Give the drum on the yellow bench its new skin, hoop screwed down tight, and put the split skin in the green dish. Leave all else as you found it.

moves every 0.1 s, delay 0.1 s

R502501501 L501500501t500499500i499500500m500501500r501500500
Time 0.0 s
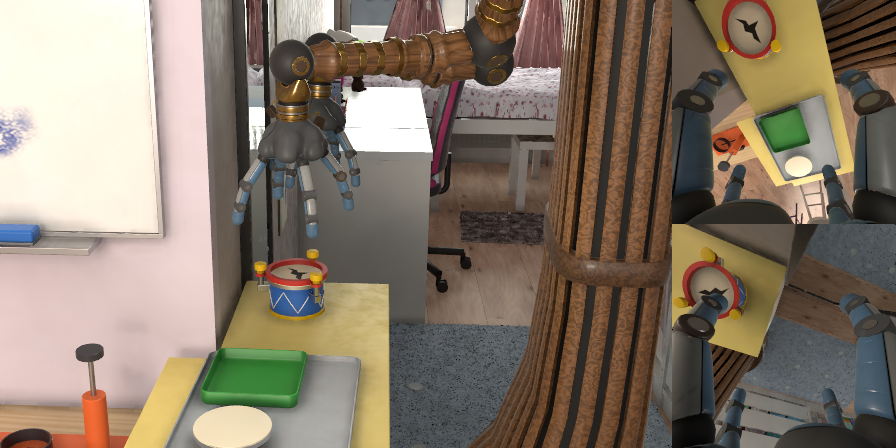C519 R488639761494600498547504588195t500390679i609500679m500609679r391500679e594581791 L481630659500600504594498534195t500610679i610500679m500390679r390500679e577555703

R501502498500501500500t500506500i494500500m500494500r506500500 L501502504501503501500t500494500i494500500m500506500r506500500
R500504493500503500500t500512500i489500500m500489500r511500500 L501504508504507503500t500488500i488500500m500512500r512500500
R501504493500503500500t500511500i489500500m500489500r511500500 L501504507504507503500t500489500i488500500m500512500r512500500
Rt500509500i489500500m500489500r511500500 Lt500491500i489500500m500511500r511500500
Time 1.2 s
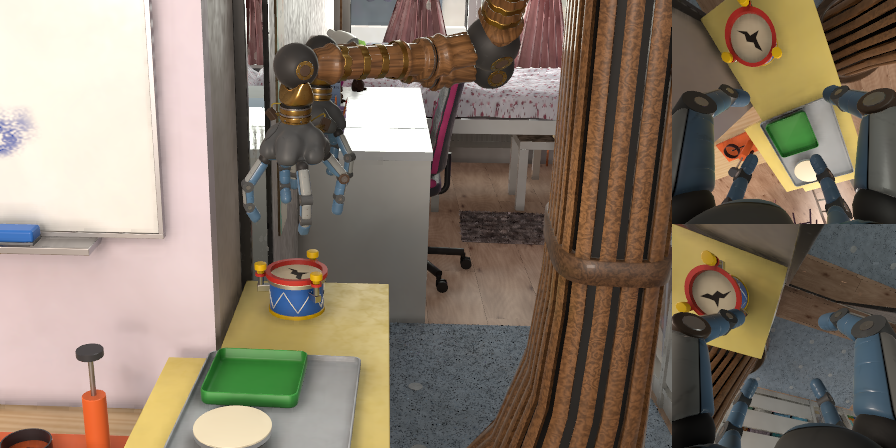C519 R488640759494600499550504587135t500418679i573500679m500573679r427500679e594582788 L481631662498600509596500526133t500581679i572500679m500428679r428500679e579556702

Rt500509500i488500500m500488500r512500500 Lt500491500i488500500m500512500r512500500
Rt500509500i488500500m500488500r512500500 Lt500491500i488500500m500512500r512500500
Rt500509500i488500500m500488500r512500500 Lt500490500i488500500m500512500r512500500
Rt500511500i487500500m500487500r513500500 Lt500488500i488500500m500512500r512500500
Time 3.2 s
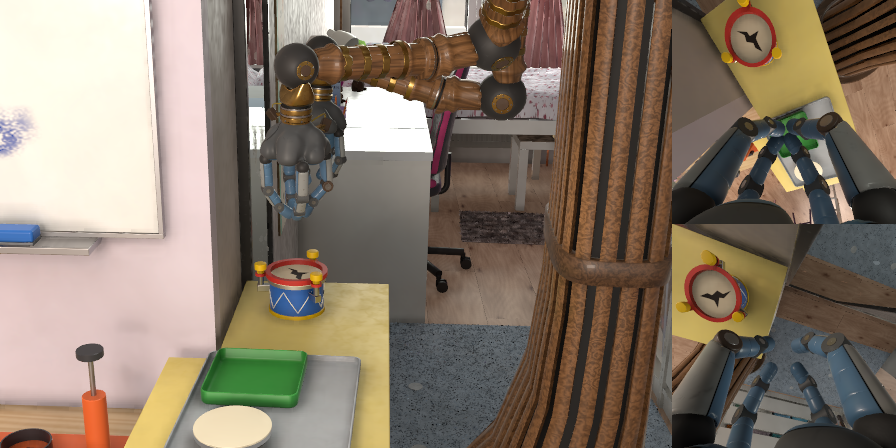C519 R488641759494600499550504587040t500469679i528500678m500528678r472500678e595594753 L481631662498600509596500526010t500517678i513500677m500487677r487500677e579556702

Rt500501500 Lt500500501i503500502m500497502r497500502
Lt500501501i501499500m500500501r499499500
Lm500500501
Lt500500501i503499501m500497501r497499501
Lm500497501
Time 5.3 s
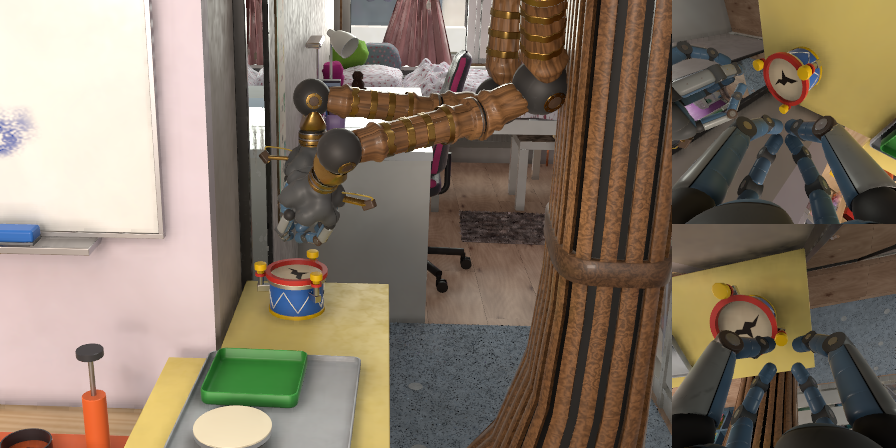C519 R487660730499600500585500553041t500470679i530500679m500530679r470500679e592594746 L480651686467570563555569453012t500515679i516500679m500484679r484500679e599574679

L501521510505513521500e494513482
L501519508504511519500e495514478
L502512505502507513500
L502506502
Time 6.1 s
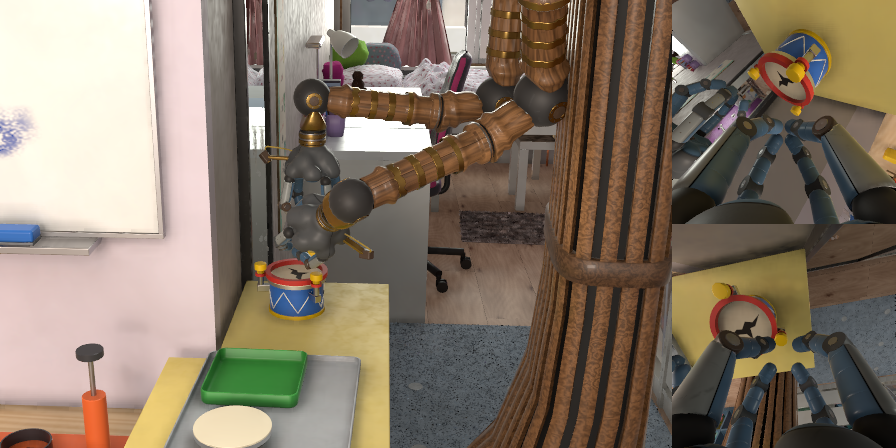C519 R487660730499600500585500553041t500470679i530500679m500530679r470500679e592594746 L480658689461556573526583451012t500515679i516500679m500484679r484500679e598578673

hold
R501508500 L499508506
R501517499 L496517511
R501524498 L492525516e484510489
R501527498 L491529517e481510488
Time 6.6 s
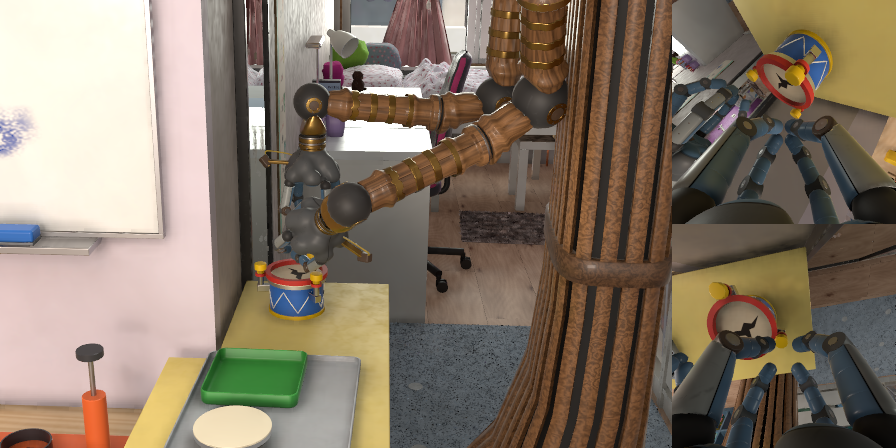C519 R487664729500600500585500553041t500470679i530500679m500530679r470500679e591595746 L478663692461556573526583451012t500515679i516500679m500484679r484500679e595579671

R501524499 L494526513e484509488
R501519500500500500500t500502500i498500500m500498500r502500500 L498521507e488508488
R502515501t500508500i492500500m500492500r508500500 L501516503e490507489
R502511501t500504500i497500500m500497500r503500500 L501512502e492506491
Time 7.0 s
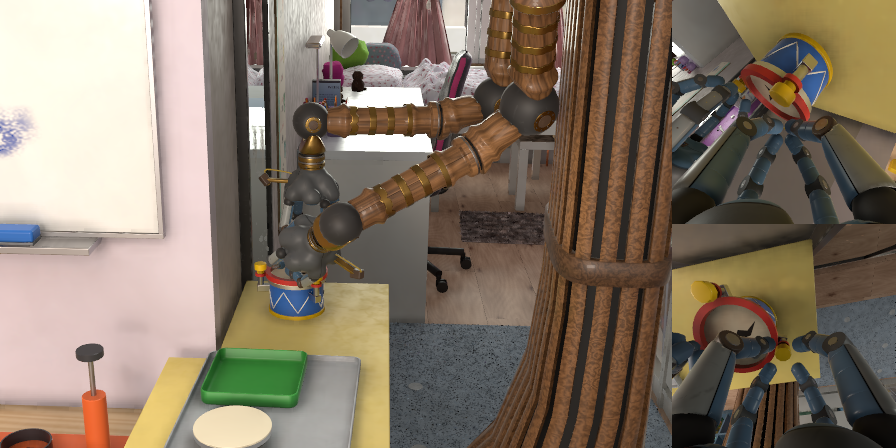C519 R487674728500600500585500553039t500471679i529500679m500529679r471500679e591594745 L476673697461556574526583451012t500515679i516500679m500484679r484500679e591581669

R501506501t500505498i492500497m500492497r508500497 L501507501
R501503501499500500500t500502500i498500500m500498500r502500500
Rt500504501i497500501m500497501r503500501 Lt500503502
Ri498500501m500498501r497500501 Lt500504502
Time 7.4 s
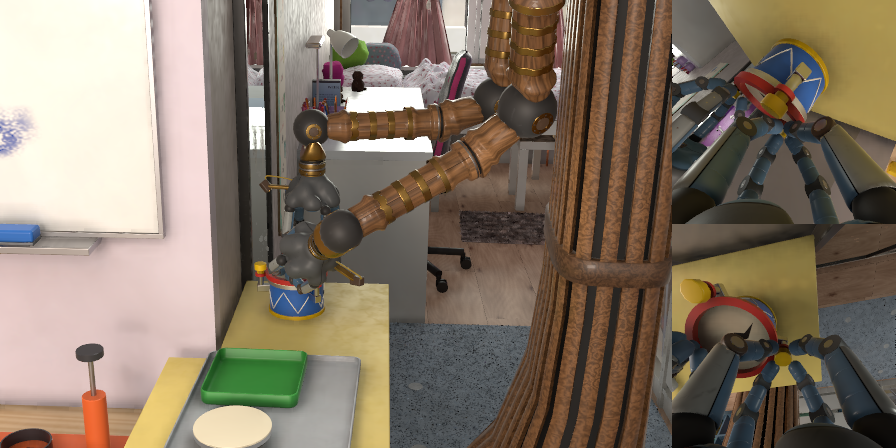C519 R487676728500600500585500553026t500477678i523500678m500523678r477500678e591595745 L476675697461556573526583451009t500513677i516500679m500484679r484500679e591582668

Rt500502500i498500500m500498500r501500500 Lt500505502
Rt500505497i492500496m500492496r509500496 Lt500506502e493501499
Rt500507495i490500494m500489494r513500494 Lt500506503e489499504
Rt500507495i490500494m500489494r512500494 Lt500506503e488498506
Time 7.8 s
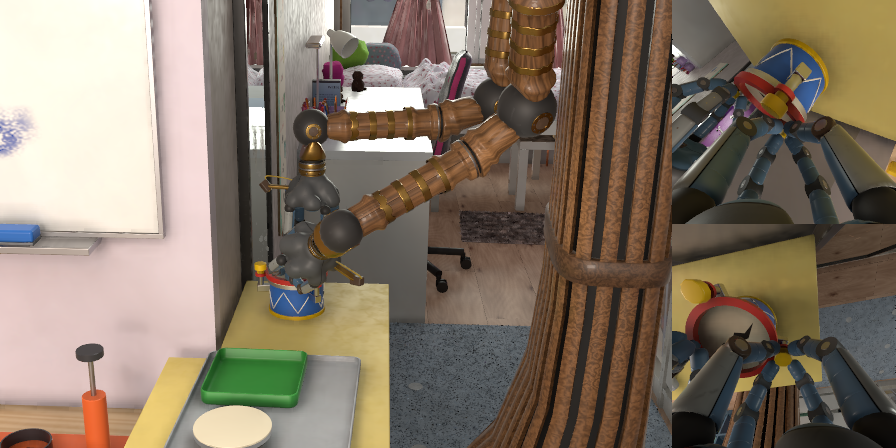C519 R487676728500600500585500553022t500479679i520500678m500521678r478500678e591594745 L476675697461556573526583451009t500513677i516500679m500484679r484500679e589581670

Rt500509495i489500494m500488493r514500493 Lt500507503e488498507
R502500501t500510494i486500492m500486491r516500491 L502502501t500507503e489498506
R507500500m500486492 L507502500t500508504e495499502
R512500499 L513502499e502501499
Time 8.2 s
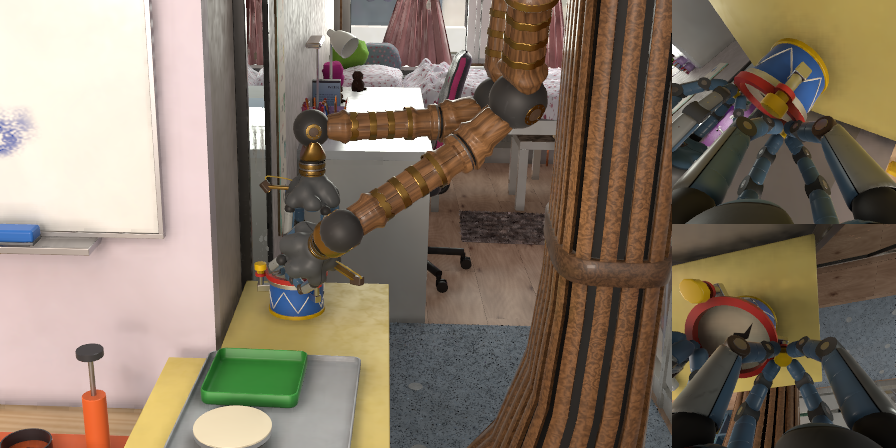C519 R488676728500600500585500553020t500479678i519500677m500519677r479500678e592594746 L476675697461556573526583451010t500514677i516500679m500484679r484500679e587578676

R518500498t500510495i487500493 L519502499t500508504e507501499
R522501497t500512494i484500491m500484491r518501490 L524502500t500509504e509499499
R526501497t500513492i482500489m500482489r520501488 L526502499e511498499
R527501497t500515491i480500487m500479487r523500486 L528503499t500509504e512498500
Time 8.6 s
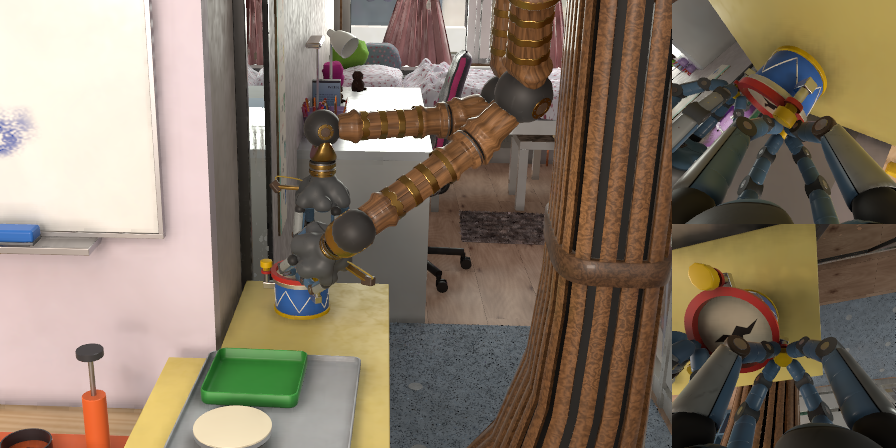C519 R496676727500600500585500552020t500480677i519500677m500519677r479500677e599593753 L484675696461556573526583451010t500514678i516500679m500484679r484500679e593575678

R527501496 L528503499e512498500
R526501496t500514492i480499488 L527503499t500510505e510498501
R523501496t500512493i482499490m500482489r520500488 L525503499e503495506
R519501497t500514492i480499488m500479487r523500486 L522503500e496494510
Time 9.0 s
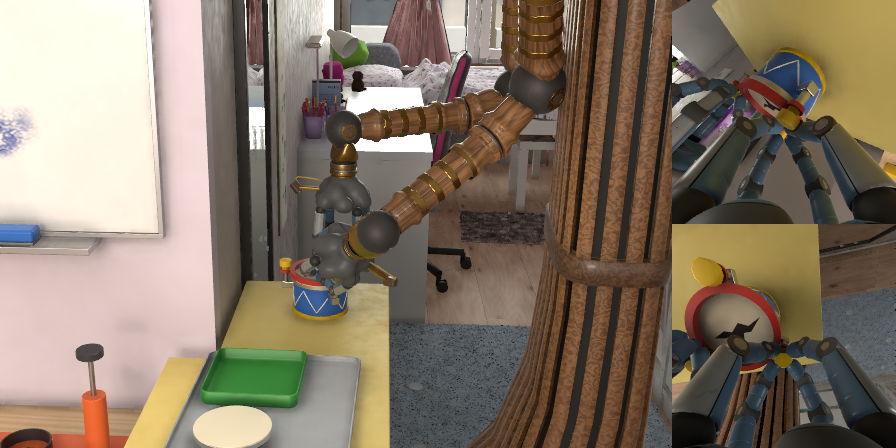C519 R507676725500600500585500552020t500480677i518500676m500519677r479500677e607591761 L495675695461556573526583451010t500514678i516500679m500484679r484500679e598572682

R515502498m500479488 L518503502e496497506
R511502498e502501495 L513503503t500511505
R506501498r522500487 L508503502
hold
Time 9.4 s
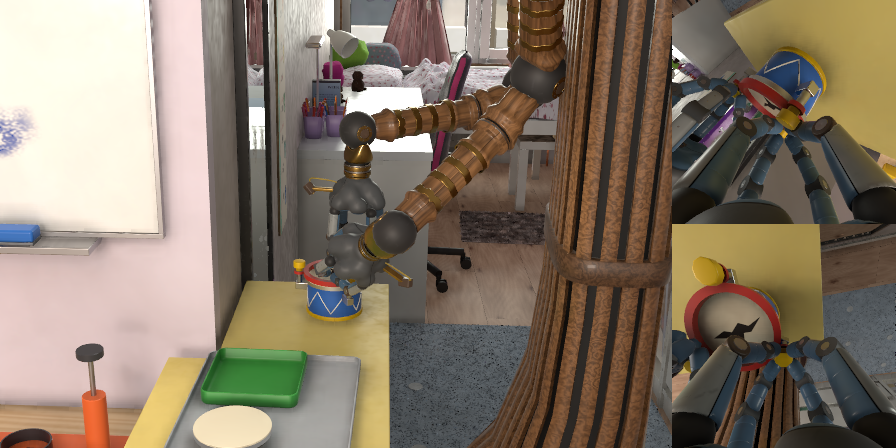C519 R513676724500600500585500552020t500480677i519500676m501519677r480500677e610590763 L500675694461556573526583450011t500515679i516500679m500484679r484500679e599569685

L503504503
hold
R500501499500495500500
R500501499500476500500 L503502503t500512505
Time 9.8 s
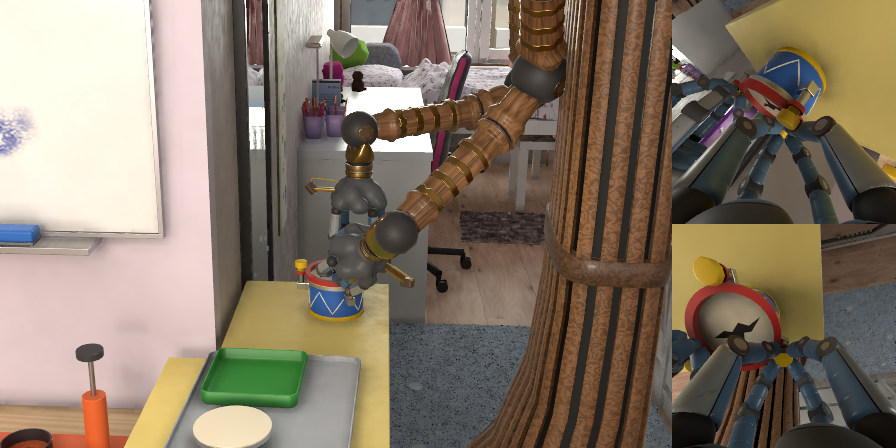C519 R513676724500600500585500553020t500480677i519500676m501519677r480500677e610590763 L501675694461556573526583450011t500515678i516500679m500484679r484500679e599569685

R500501499499456500500e487501507
R500501500499448500500 Lt500512505
R500501500500447500500e484498513
R500501499500446500500 L502503503
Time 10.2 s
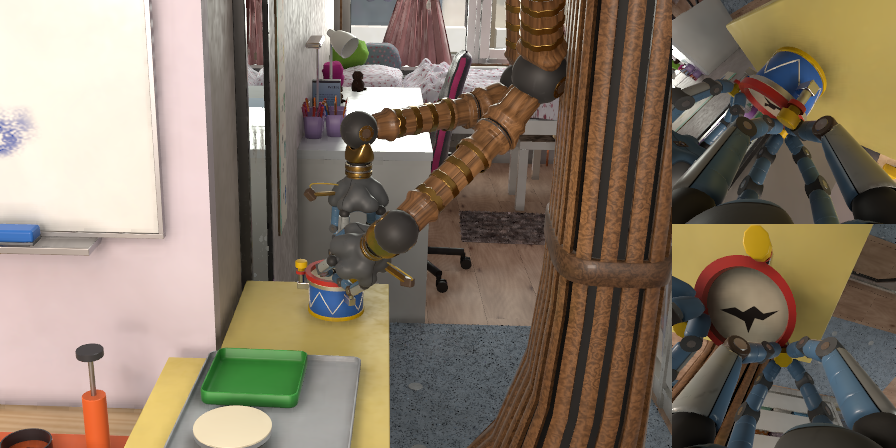C519 R513676724500600500537500593020t500480677i519500676m501519677r480500677e607589770 L501674694461556573526583450012t500516679i516500679m500484679r484500679e599569685

R501501499499445500500m499479487r523499486e481497516
R501501500499445500500e479496519
R500501500499445500500e476495519
R500501500499445500500e474493520
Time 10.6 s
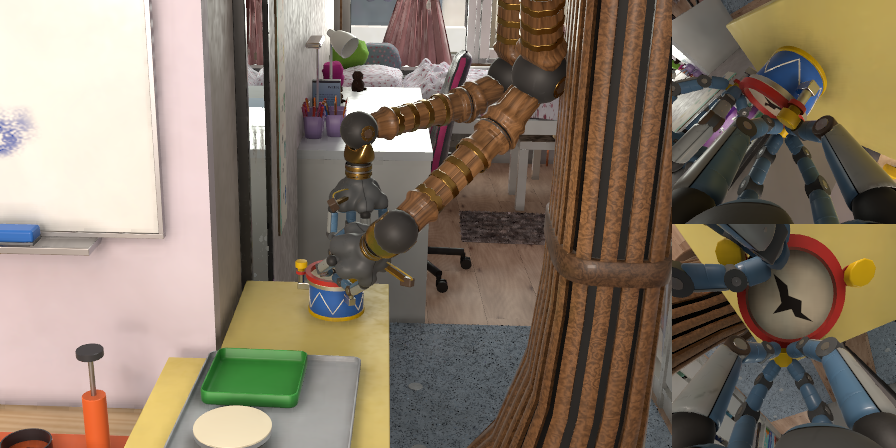C519 R513676724500600501456499590020t500480677i519500676m500519677r480500677e600585781 L501674694461556573526583450012t500516679i516500679m500484679r484500679e599569685

R500500500499446500500e471491521
R501500500499446500500e467490522
R501500500499445500500e463488523
R501500500499445500500e459485522
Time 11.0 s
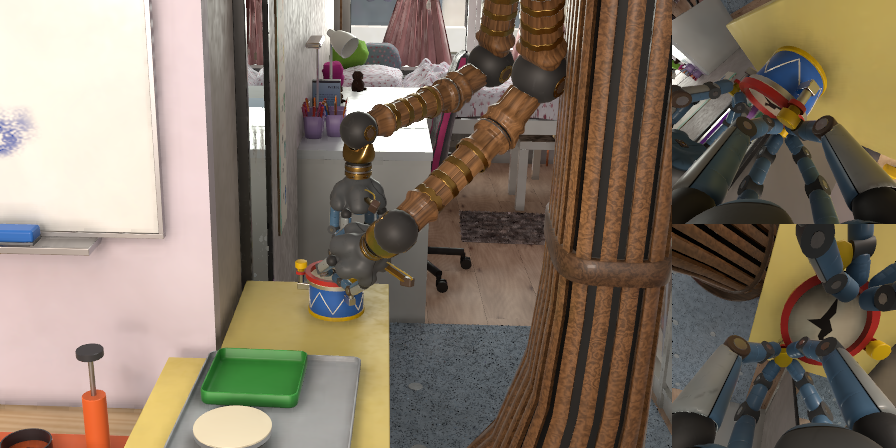C519 R513676724500600501404500527019t500480677i518500676m500519677r479500677e588579795 L501674694461556573526583450012t500516679i516500679m500484679r484500679e599569685

R500500501499446500500e455482520
R500500501499449500500e462486512
R500500500499452500500e478495501
R501500500499453500500e491503494
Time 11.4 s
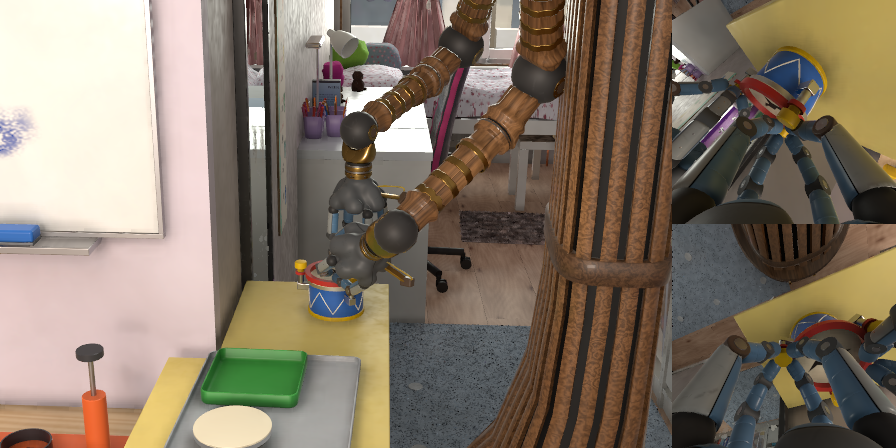C519 R513676724500600501414500449019t500480677i518500676m500519677r479499677e575571804 L501674694461556573526583450012t500516679i516500679m500484679r484500679e599569685

R501500500499453500500e495506491 Lt500511504
R501500500500453500500e496506490
R500501500500452500500e496506490 Lt500510504
R500501500499452500500e496506491
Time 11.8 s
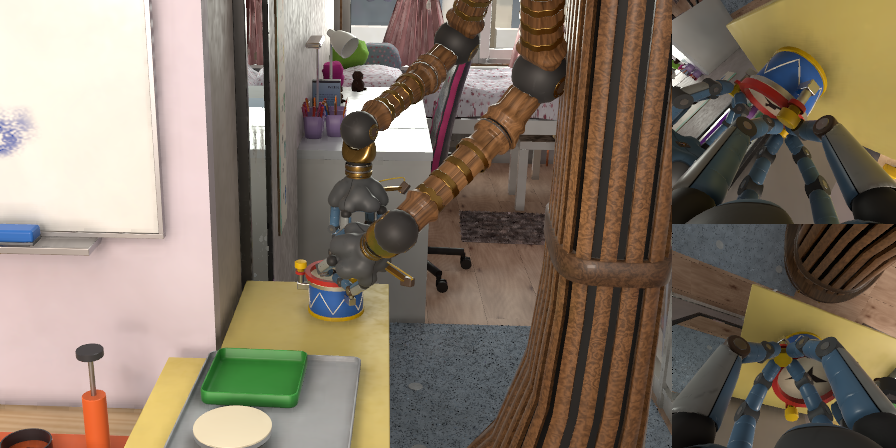C519 R513676724500600501469501405019t500480677i519500676m500519677r480499677e574571804 L501674694461556573526583450013t500516678i516500679m500484679r484500679e599569685

R501501500499453500500e496506491
R501501500500453500500i480499488m500480488e496507490
R500500500500453500500e496507490
R500500500499453500500e496507490 Lt500509505
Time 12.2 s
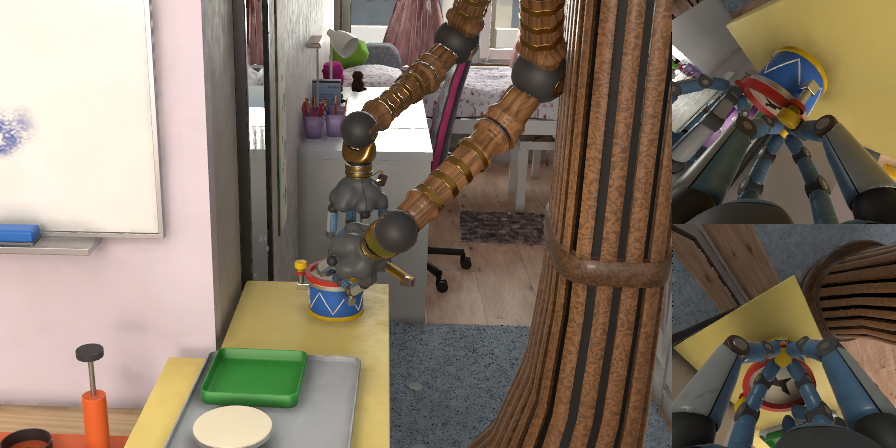C519 R513676724500600501541501409019t500480677i519499676m500519677r480499677e574571804 L501674694461556573526583450012t500516678i516500679m500484679r484500679e599569685

R501501499499463500500t500508496i488500494m500489494r513500493e499508489
R501502499t500501500i499500500m500499500r501500500e503511485
R500502499499503500500t500499500i501500500m500501500r499500500e514518478 Lt500509504
R500502499500517500500t500499500m499502500r498500500e522523472
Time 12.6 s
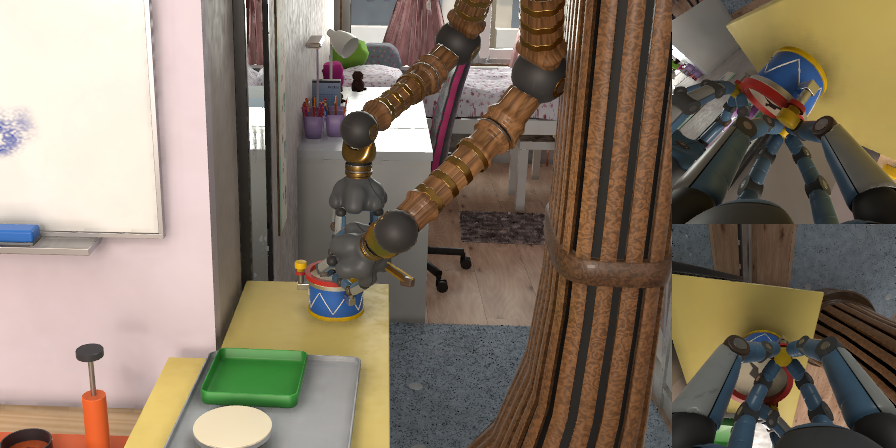C519 R513676724500600500574500433022t500478678i520499678m501519677r479499678e578573802 L501674694461556573526583450012t500516679i516500679m500484679r484500679e599569685

R500502499500526500500t500499499i501501499m499502499r498500499
R501502500500529500500t500498499i501502499m499503500r497500500
R501502500500534501500t500495500i504503500m500506501r494500501
R501501501500544500500t500494500i506503500m500507501r494500501e522520465
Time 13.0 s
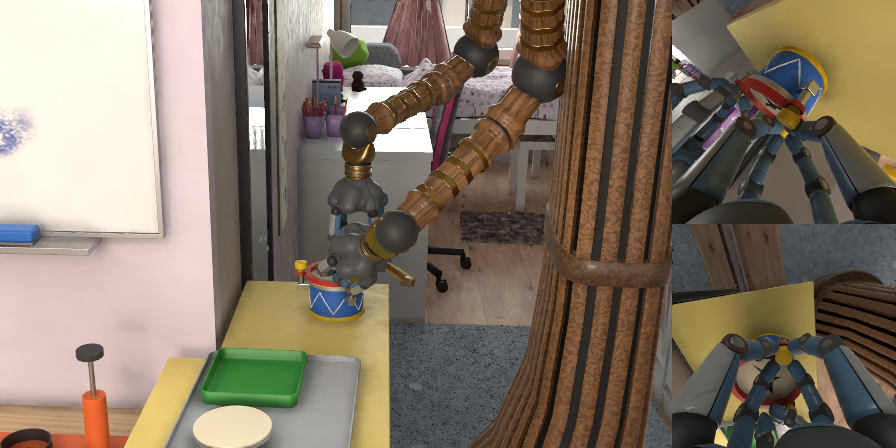C519 R513676724500600500545500411027t500475678i524498677m500522677r477499677e589579794 L501674694461556573526583451012t500515679i516500679m500484679r484500679e599569685

R501501502500553500500t500494500i507502501m500506501r495500501
R500501502501555500500t500497501i504500501m500504501e521519459
R500501501501555500500t500500501r498501501
R500501501500554500500
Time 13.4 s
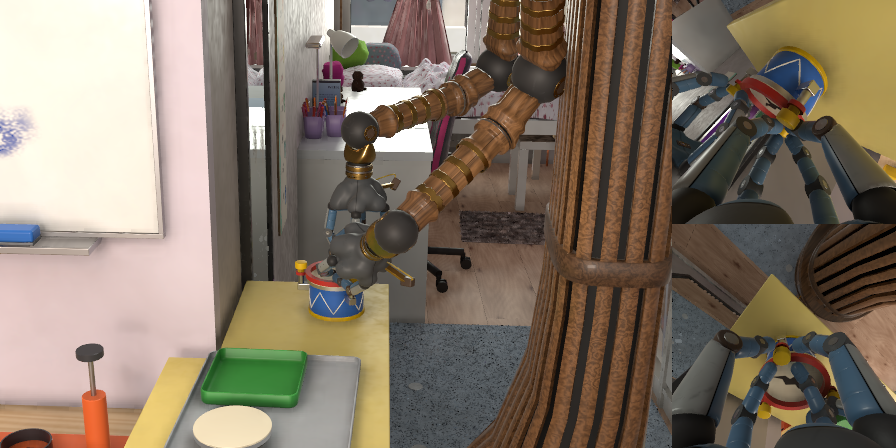C519 R513676724500600500468500405040t500469678i530501678m500529678r471499678e601586780 L501674694461556573526583451012t500516679i516500679m500484679r484500679e599569685

R500502501500554500500e509512466 Lt500509503
R500502501500554500500
R501501501500553499500 Lt500508503
R501501501500552499500e503507473 Lt500508504
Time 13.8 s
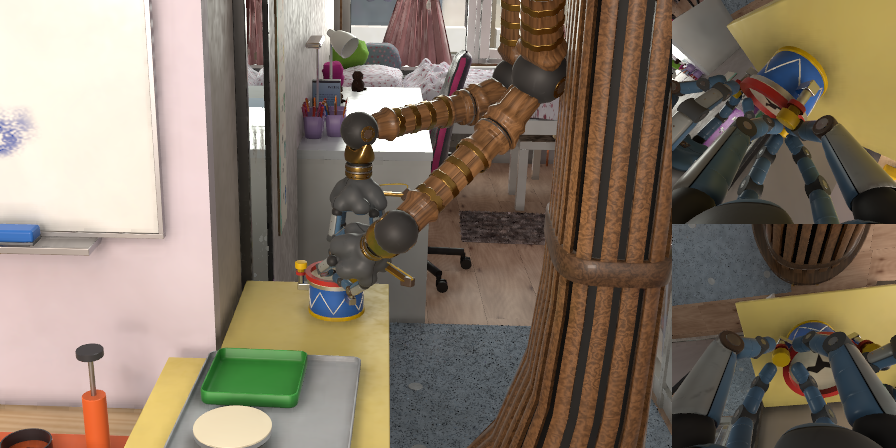C519 R513676724500600500409500460039t500470679i530500678m500529678r470500679e607589769 L501675694461556573526583451012t500516678i516500679m500484679r484500679e599569685

R501501501500552500500
R501501501501552500500
R501501501500551500500
R501501501500551500500e499505482
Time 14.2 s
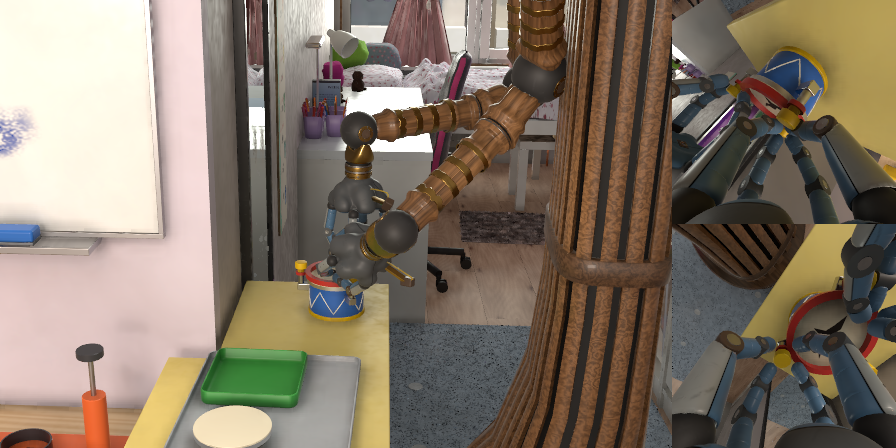C519 R513676724500600500407500537039t500470679i530500678m500529678r470500679e611591760 L501674694461556573526583451012t500516678i516500679m500484679r484500679e599569685

R501501501500552500500
R501502501500551500500
R500501501500551500500
R501501501500551500500e497502486
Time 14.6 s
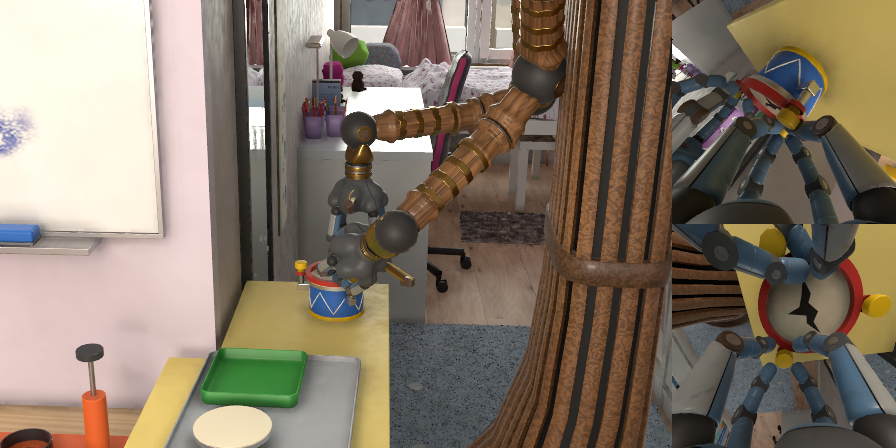C519 R513676724500600500461500592039t500470679i530500678m500529678r470500679e613592754 L501675694461556573526583451012t500516678i516500679m500484679r484500679e599569685

R501501501500550500500
R501501501500549500500
R500501501500549500500t500501500
R501501501500549500500t500506500i495500500m500495500r506500500e498502489
